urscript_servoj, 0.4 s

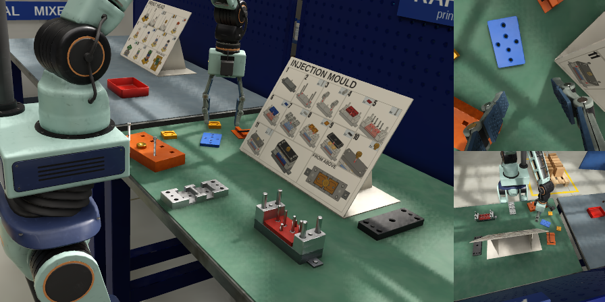R joints -10 34 14 105 -12 42 -29, 480 169 105, -1 0 -100, 86 -52 0, 70. Torso joints 431. Base. Camera -236 -913 548, 52 76 -39, 84 -54 8
servoj([-0.1678, 0.5935, 0.2428, 1.8384, -0.2008, 0.7416, -0.5068])
rq_move(126)
set_torso([0.431])
set_base([0.000, 0.000, 0.0000])

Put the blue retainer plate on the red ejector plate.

servoj([-0.3243, 0.7629, 0.2059, 1.6665, -0.2025, 0.7343, -0.3129])
set_base([0.000, 0.000, -0.0001])
